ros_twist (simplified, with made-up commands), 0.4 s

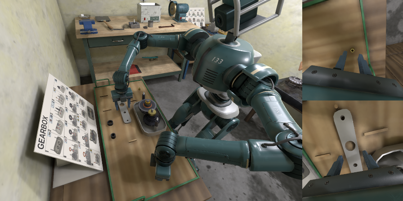R 513 -128 35, 0 0 -100, -100 -1 0, 60. L 465 309 74, 0 0 -100, 45 89 0, 34. Base. Camera 622 505 676, -31 -67 -68, -93 36 7

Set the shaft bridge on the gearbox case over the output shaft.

right_twist: {linear: {x: 0.001, y: 0.001, z: -0.014}, angular: {x: 0.00, y: 0.00, z: 0.00}}
right_gripper: {position: 0.060}
left_twist: {linear: {x: 0.000, y: 0.000, z: 0.000}, angular: {x: 0.00, y: 0.00, z: 0.00}}
left_gripper: {position: 0.034}
cmd_vel: {linear: {x: 0.000, y: 0.000}, angular: {z: 0.000}}
